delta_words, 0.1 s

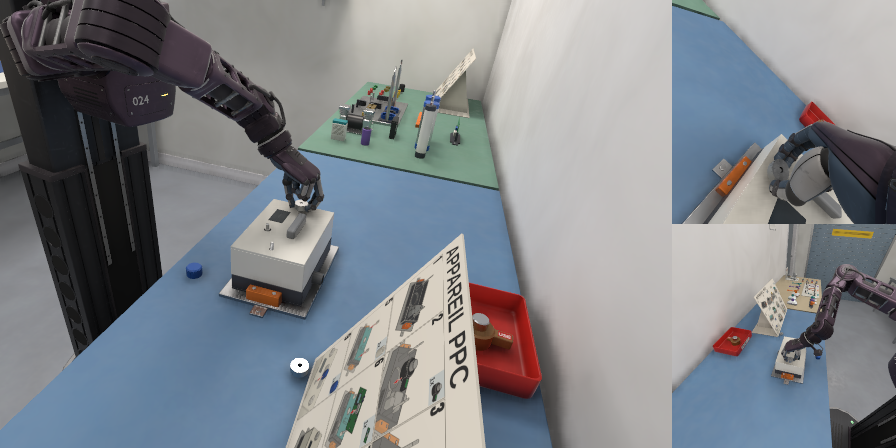R -26 385 723, 0 100 0, 98 0 -20, 19, tips 10 24 104, 20 55 105, 6 55 105, -8 34 48, -18 34 44. Base. Camera 1358, 6 50 86, 99 -11 0

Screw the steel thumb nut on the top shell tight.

R right 1 away 1 cw 3 close 16t509524491i498489496m499489495r500501499l500500500 B500500500
